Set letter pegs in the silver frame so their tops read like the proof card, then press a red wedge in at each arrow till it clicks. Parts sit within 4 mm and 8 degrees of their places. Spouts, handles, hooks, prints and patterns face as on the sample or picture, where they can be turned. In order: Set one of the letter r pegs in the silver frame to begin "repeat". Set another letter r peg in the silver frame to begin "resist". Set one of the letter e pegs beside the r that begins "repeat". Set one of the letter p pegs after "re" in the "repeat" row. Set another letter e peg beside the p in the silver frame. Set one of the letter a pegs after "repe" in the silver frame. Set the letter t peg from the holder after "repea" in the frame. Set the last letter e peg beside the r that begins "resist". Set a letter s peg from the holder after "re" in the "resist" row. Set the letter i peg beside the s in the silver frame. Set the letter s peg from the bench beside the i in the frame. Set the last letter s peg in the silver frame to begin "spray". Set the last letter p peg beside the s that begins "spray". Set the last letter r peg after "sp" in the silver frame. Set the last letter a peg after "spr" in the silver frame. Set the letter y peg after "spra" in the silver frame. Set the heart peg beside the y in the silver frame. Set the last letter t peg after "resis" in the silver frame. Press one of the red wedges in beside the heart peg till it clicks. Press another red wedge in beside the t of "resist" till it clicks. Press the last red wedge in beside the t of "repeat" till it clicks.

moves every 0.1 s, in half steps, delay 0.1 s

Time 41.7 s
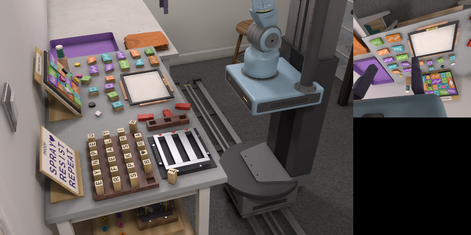C536 R489639620500600500524500403072e567568613

hold
B500503500
B500509500
B499518500
B499528500
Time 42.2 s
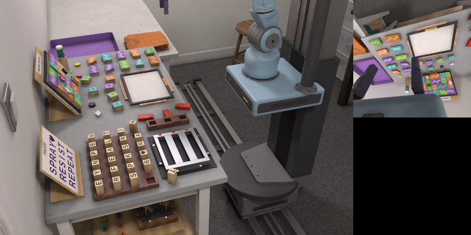C536 R489639618500600500524500403072e568568612

B500536499
B499544499
B498550500
B498556500
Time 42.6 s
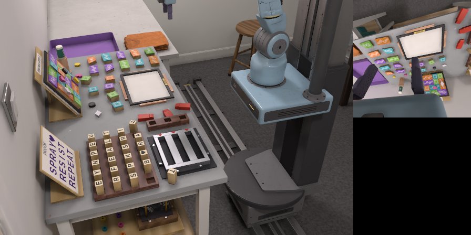C536 R494639602500600500524500403072e572568598

B499561499
B499564499
B498566499
B498566499
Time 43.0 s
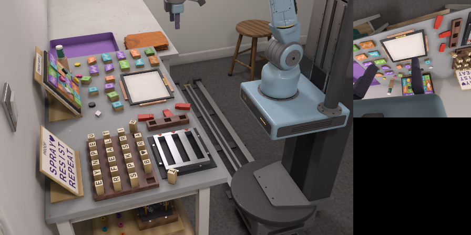C536 R501639576500600500523500403072e578568572

B498566499
B498564500
B498561500
B498557499
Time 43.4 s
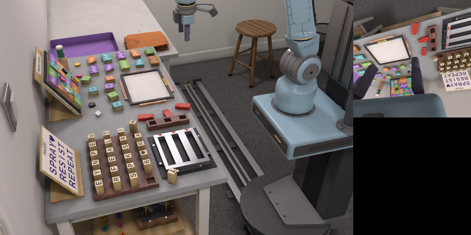C536 R509639549500600500523500403072e586568545

B498552499
B498544500
B499536500
B500529500
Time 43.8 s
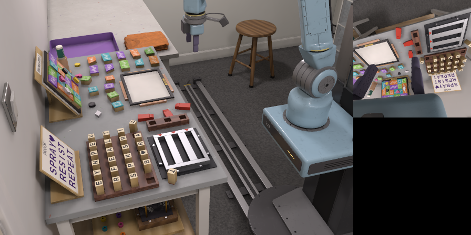C536 R515639528500600500523500403072e592568523

B499520500
B499511500
hold
hold
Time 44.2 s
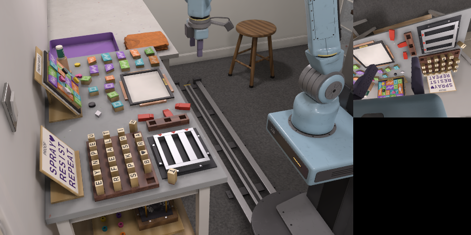C536 R517639521500600500523500403072e595568514

hold
hold
hold
R493504494500498500500
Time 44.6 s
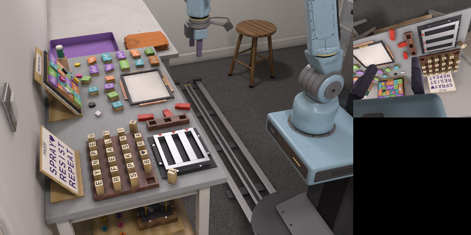C536 R516639521500600500523500403072e595568514

R483510485500496498500
R468522473501492496500
R454530463501490496500
R442538452501488494500
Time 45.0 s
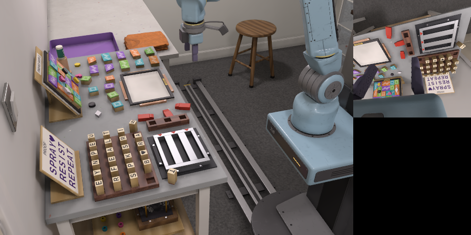C536 R512642517502600501527500404072e590569512

R433542446501486494500
R431544445501484494500
R434544444501484494500
R434544444501484494500
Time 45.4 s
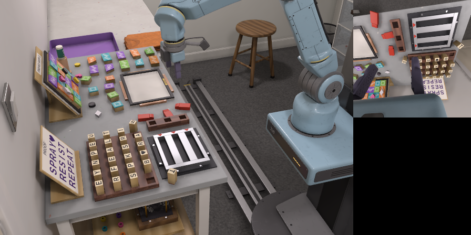C536 R497652505507600503537500407072e574576505

R433544446503486495500
R438540451503486495500
R449534456501488496500
R464522470500492498500
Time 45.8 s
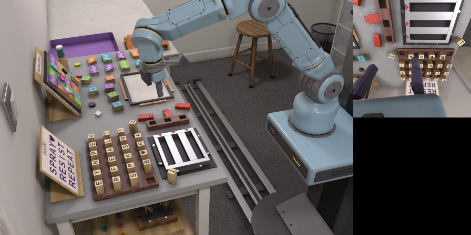C536 R483661494511599506548500412072e558588497

R479512484500496498500
R489506493
hold
hold
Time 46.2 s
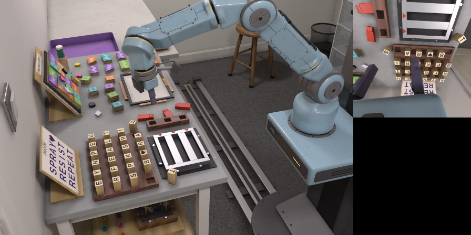C536 R479663491512599507550500413072e552593495

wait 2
R496504491500494500460
R492510482500486502460
R485518469499476504460
R481522462499468504468
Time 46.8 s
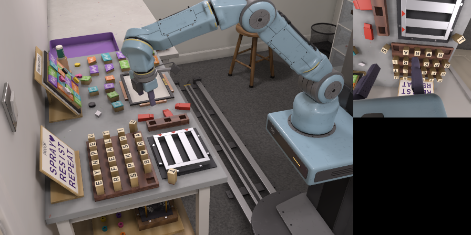C536 R478664489511599507554500416061e551594494

R476526455499464504500
R478526455499466504500
R478524455499466504500
R478526455499466504500
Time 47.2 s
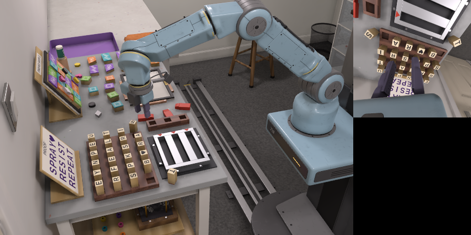C536 R474669480506599508574501432032e548599491

R476526455497464503500
R478526455497464503500
R478526455497466503500
R478526455497466505500
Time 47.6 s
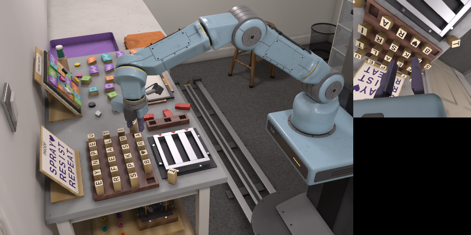C536 R469675470502600508589502455029e544605488

R478526455497466505500
R479526453497464503500
R477526453496464501500
R478526455496464501500
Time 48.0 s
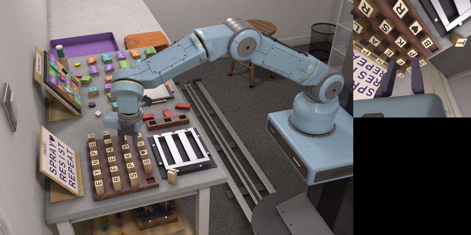C536 R464681460497600506598504480029e540612485

R478524455495466503500
R479526453495466503500
R479530453498466501500
R480530458498466501500
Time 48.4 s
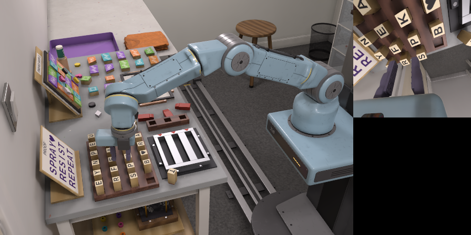C536 R459686450495600502600504506029e535622481

R486528467496476501500
R492522483498488501500
R498512493
R499504498500498500500
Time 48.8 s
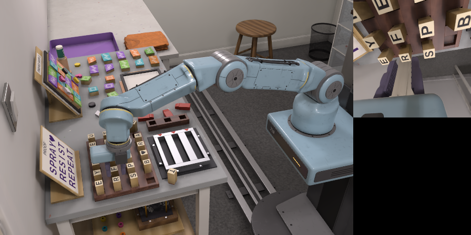C536 R456692443495600499597505524029e532632478

hold
hold
R499504498499500504500
R497512495499498506500
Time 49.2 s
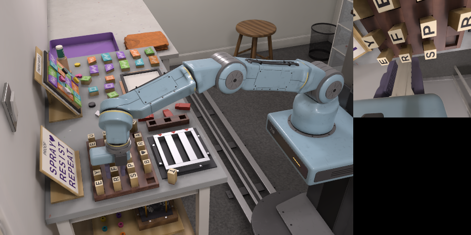C536 R456693443495600499597505525029e532633478

R499522498
R500530500
R500526502
R500518500
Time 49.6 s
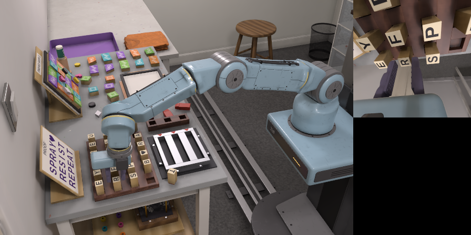C536 R456697442492600498596508526029e532633478

R500510500
hold
hold
R500500500500500502471
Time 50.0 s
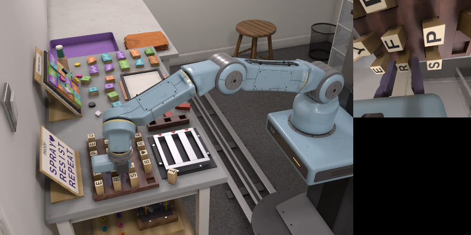C536 R456700442492600498596508526029e531633478

hold
hold
hold
hold
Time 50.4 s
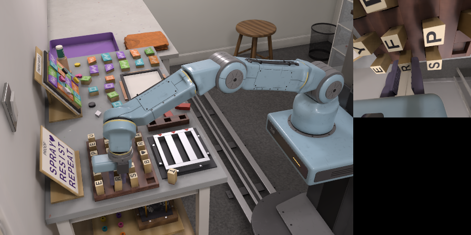C536 R455700442491600498596509526021e532633478

R500500500
hold
hold
R502488500
R502474500
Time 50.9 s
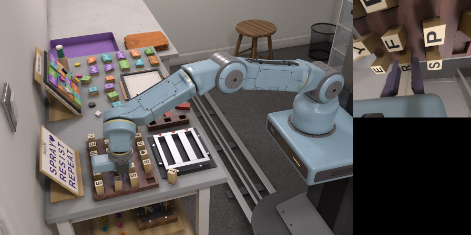C536 R455699442491600498596509526020e532633478

R502454500
R504440501
R513440507500500498500
R525448515
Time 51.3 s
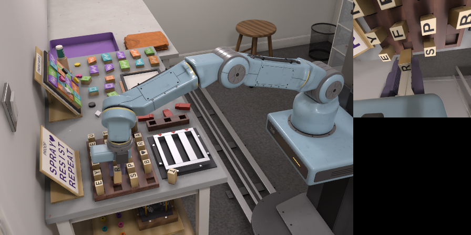C536 R456689442491600498596509526020e533629479

R544470523500500498500
R561488530500500498500
R572498535501500496500e548416523
R582502542501500496500
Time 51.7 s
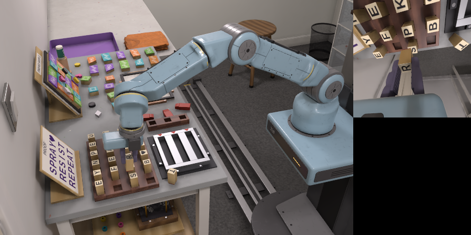C536 R467683448493600499596507526020e539614483

R586502543501500496500
R591502546501500496500
R591504546501500496500
R591504546501500494500
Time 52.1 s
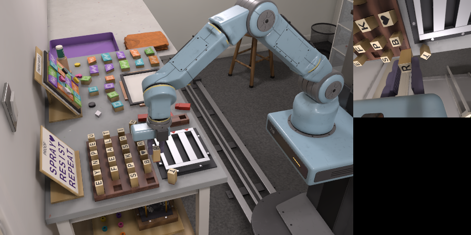C536 R486684457495600499596505526020e551596489

R593504546
R590502546501500496500
R586504543501500494500
R579508539
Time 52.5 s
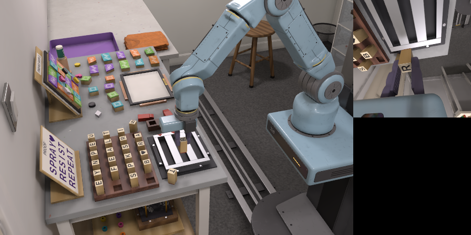C536 R506685467498600499597502526020e563585496

R559512529
R535514517500500498500
R516512508
R505506503
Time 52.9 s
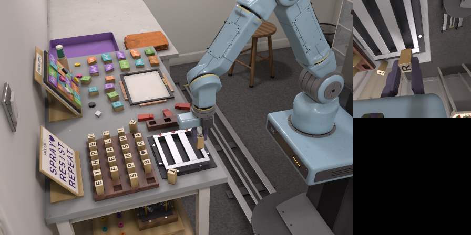C536 R517687473500600500597500526020e569580500

hold
hold
R498510500
R499520498
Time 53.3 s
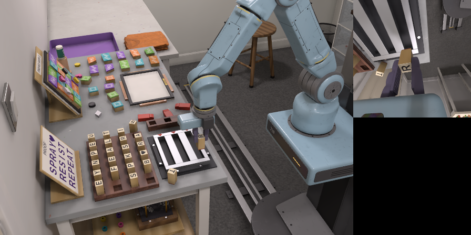C536 R517688473500600500597500526020e569580500

R500534498
R500540500
R500542500
R500534500
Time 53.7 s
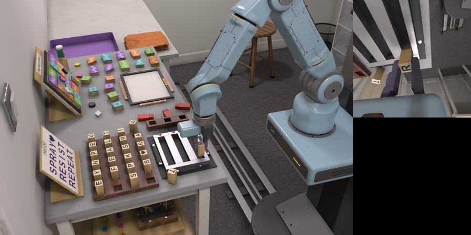C536 R517695473500600500597500526020e565582498

R501524496
R502514492502500500510
R501506494502500500508
hold
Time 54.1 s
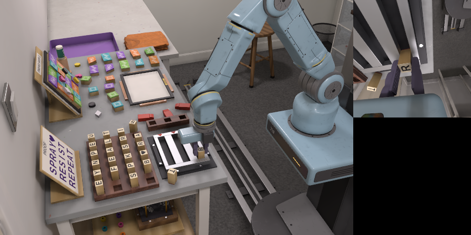C536 R518700472500600501597500526026e562585496

hold
hold
hold
R502486500
R502472500
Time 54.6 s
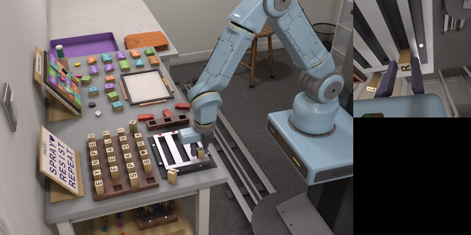C536 R517700472500600501597500526029e562585495

R495456503
R480450505
R454464511e496502507
R428486515e468520502
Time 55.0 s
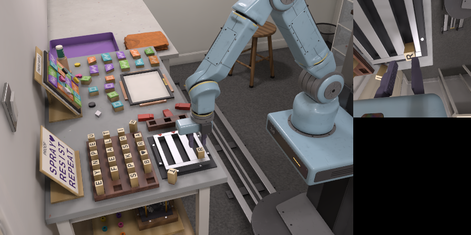C536 R515690473500600500597500526029e566582498

R407500518e448534503
R396504521
R393504522
R393504522
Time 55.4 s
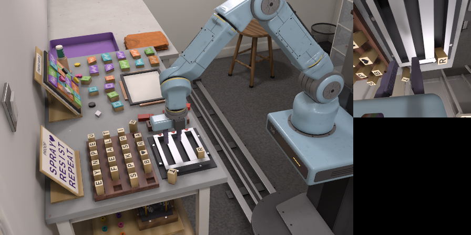C536 R494690477500600501597500526029e556588499

R400506520
R413510517
R439514513
R465516508
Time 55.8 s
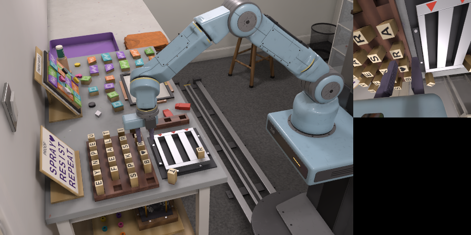C536 R474692481500600501597500526029e543601501

R485510502500500500500
hold
hold
hold
R500512498
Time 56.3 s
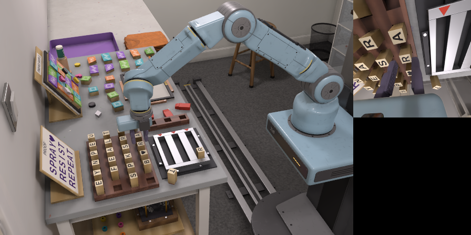C536 R471693482501600501597499526029e540605501

R500524498
R499530498
R498526500
R498514500500500502500
